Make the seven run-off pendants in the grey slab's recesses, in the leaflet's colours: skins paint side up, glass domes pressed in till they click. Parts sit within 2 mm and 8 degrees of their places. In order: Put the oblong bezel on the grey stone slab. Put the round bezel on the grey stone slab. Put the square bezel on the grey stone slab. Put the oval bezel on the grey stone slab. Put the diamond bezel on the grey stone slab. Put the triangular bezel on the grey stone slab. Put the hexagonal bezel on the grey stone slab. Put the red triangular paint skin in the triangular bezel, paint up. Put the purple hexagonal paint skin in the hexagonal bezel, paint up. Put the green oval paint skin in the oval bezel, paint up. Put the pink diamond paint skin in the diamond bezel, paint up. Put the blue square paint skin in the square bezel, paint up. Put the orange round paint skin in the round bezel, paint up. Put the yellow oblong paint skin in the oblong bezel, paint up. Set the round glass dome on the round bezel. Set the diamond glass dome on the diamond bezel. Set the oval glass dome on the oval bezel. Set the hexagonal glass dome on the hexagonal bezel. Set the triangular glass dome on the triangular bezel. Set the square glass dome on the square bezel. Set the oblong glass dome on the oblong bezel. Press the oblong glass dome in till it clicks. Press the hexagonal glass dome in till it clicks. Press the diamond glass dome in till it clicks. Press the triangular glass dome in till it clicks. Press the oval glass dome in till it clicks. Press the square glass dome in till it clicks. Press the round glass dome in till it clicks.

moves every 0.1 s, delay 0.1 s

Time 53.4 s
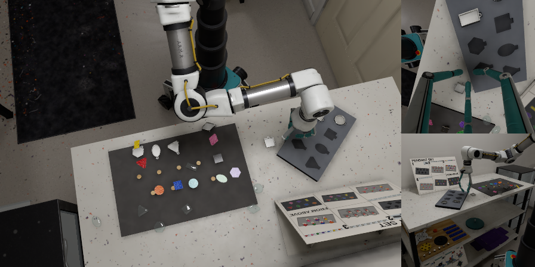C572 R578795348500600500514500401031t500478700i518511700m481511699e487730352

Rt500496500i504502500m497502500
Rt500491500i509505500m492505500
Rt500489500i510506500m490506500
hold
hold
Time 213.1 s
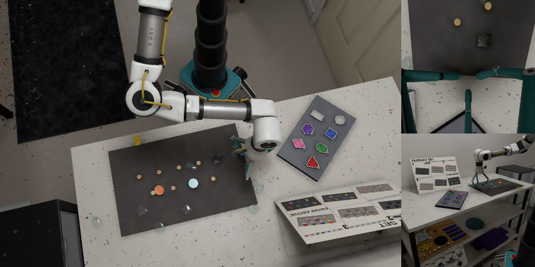C572 R533802322490599496520506598040t500474668i522513667m477513668e456711349

R429499478501490503500
R430499478501490503500
R430499478501490504500
R430500478500490504500
R429500478500490503500
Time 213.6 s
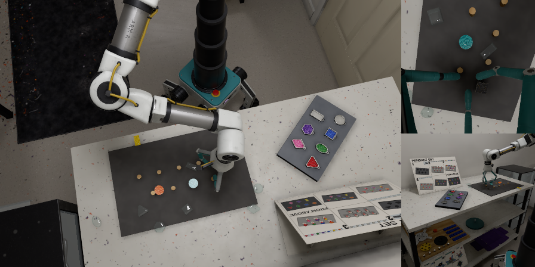C572 R504802313486599495505506600040t500474668i522513667m477513668e436697348

R429500478500489503500
R430500478501489503500
R432501479501490503500
R434501479501491503500
R442502482500492503500
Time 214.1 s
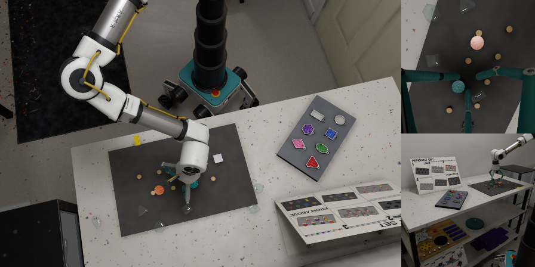C572 R475803303483598494490505599040t500474668i522513667m477513668e423682348

R451502485500493503500
R463503490500495502500
R475503493500496501500
R486503497
R493501499
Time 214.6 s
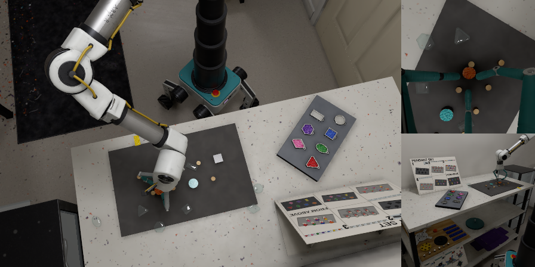C572 R458805297481598493481504598040t500474668i522513667m477513668e419674349

hold
hold
hold
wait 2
R499505501500500502500
R498512501500499504500
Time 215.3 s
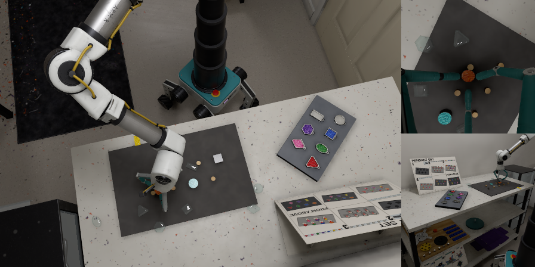C572 R457806297481598492481504598040t500474668i522513667m477513668e419674349

R497516501
R497515501
R497511501
R498508501499500501500
R498504501
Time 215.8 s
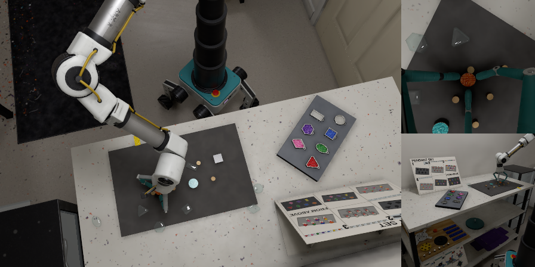C572 R456811296477597493480503598040t500474668i522513667m477513668e420680349

hold
hold
Rm499499501
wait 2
Rt500505500i496498500m503498501
hold
Rt500505500i496498500m503498501
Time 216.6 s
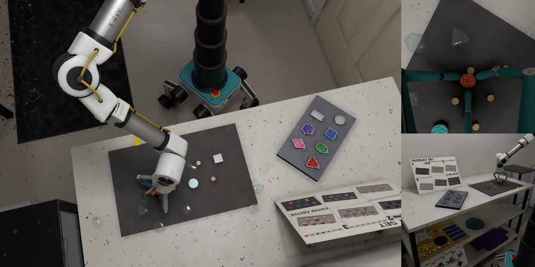C572 R455812296477597492480503598038t500475668i522512667m478513666e421681349

Rt500504500i496498500m503498501
Rm503498501
Rt500502499i498499499m501499500
Rt500503497i496497497m504498498
hold
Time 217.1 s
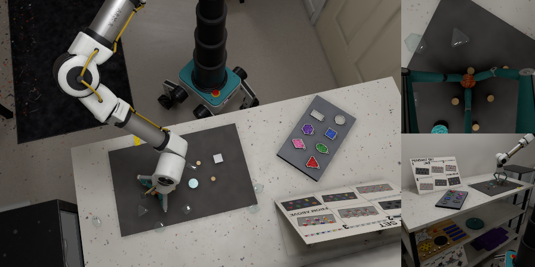C572 R455812296477597492480503598028t500481668i518510667m481511667e421681349

Rt500503498i496497498
Rt500504498i495497498m505497498
Ri494497497
Rt500505498i493496497m506496498
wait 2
R500491501
R503483502
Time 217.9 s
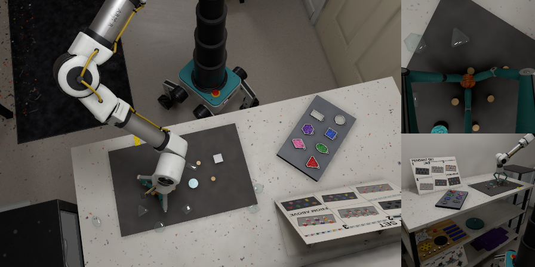C572 R455812296477597492480503598028t500481666i518510667m482510666e421681349

R516475502500499499500t500504498i494497497m505497497
R533474503501499499500t500503499i496498498m504498498
R554479504501498498500
R572486506502498498500
R582490508502497497500
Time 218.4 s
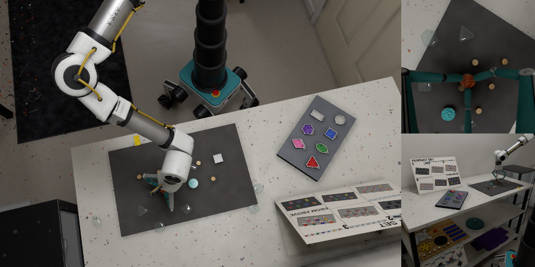C572 R464805297478597492479503598028t500481667i517510667m481510667e421679348

R587492511502497497500e539539492
R588493514501497497500
R589494516501497497500
R588495519501497497500
R587495521501497497500
